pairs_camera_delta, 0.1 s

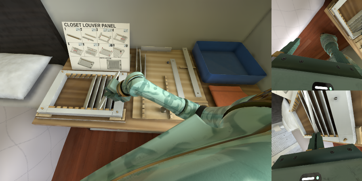R -139 22 566, -69 21 69, 66 57 48, 4. L -523 54 139, 0 56 83, 88 -39 26, 110. Base. Head -28 56. Camera 1394, 0 -56 -83

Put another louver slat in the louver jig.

R: position x=+0 y=-1 z=+1 rotation rx=-0.1 ry=+0.0 rz=+0.0 grip=-4 | L: position x=-1 y=-1 z=+1 rotation rx=-0.1 ry=+0.0 rz=+0.0 | base forward=+13 left=-3 turn_left=+2.0
